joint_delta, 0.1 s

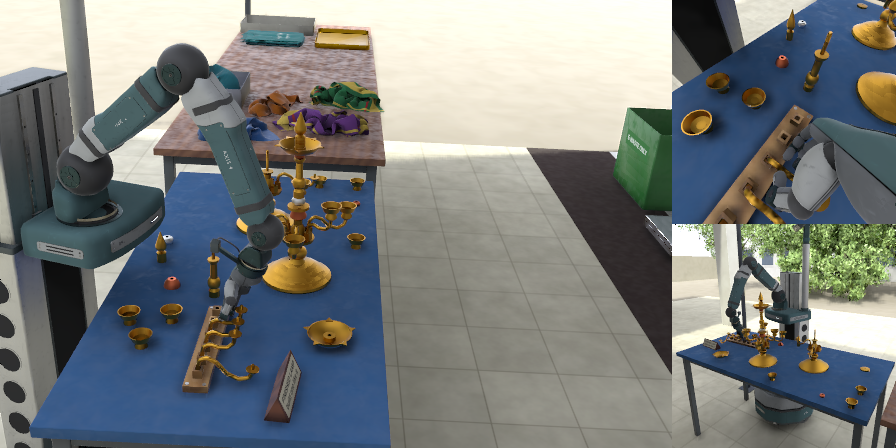R joints -1 39 118 43 -102, 387 -32 55, -15 -59 -79, -38 78 -51, 10, tips 17 30 106, 18 65 108, 6 44 74. Torso joints 582. Base. Camera 1007 -1254 931, -26 87 -42, 95 31 4

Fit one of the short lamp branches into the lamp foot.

R502508498494498501t500499500i500500500m500500500 B500500500
